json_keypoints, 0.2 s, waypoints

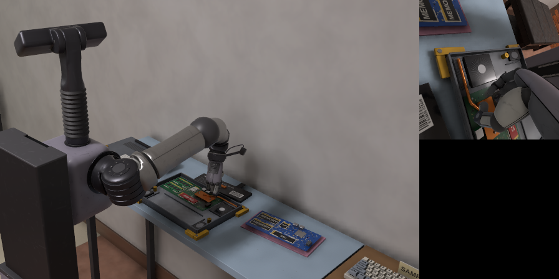R 543 -103 53, 27 11 -96, -88 -37 -30, 8, tips 14 24 91, 15 54 92, 5 36 62, -8 34 56. Base. Camera -699 -1060 991, 70 57 -43, 64 -77 3
{"arm": {"points": [510.3, -116.8, 167.8, 555.6, -98.3, 57.3, 530.6, -108.6, 49.0], "thumb": [14.2, 24.3, 90.6], "index": [14.7, 54.3, 91.5], "middle": [5.4, 36.1, 62.3], "ring": [-8.2, 34.0, 55.5]}, "base": [0.0, 0.0, 0.000]}

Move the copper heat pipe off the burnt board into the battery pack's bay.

{"arm": {"points": [516.0, -114.4, 148.5, 559.4, -96.6, 37.3, 538.3, -105.4, 30.3], "thumb": [14.7, 28.3, 89.5], "index": [15.2, 50.3, 90.4], "middle": [5.4, 36.1, 62.4], "ring": [-8.2, 34.0, 55.1]}}
